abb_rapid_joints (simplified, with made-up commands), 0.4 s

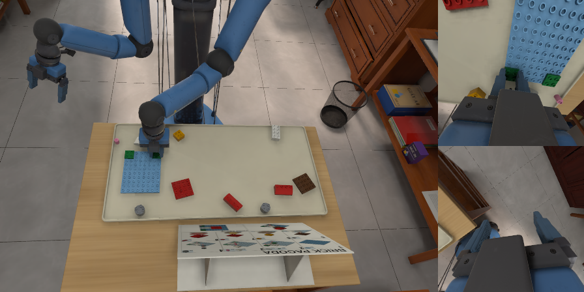R joints 57 -8 133 0 -105 -34, 267 -506 138, 19 -30 -94, -42 -89 19, 94. L joints -44 27 71 0 -98 43, 451 -142 33, 0 0 -100, -2 -100 0, 25. Torso joints 691. Base. Camera 986 -70 949, -52 14 -84, 8 99 12
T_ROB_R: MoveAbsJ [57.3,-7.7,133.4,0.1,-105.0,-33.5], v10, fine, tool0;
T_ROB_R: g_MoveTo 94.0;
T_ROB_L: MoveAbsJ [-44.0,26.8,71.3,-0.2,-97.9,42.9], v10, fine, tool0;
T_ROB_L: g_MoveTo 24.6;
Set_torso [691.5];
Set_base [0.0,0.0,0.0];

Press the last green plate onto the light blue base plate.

T_ROB_R: MoveAbsJ [57.2,-7.5,133.3,0.0,-105.1,-33.4], v10, fine, tool0;
T_ROB_L: MoveAbsJ [-43.8,26.9,69.7,0.1,-97.1,42.8], v20, fine, tool0;
T_ROB_L: g_MoveTo 0.4;
Set_base [0.0,-0.1,0.0];
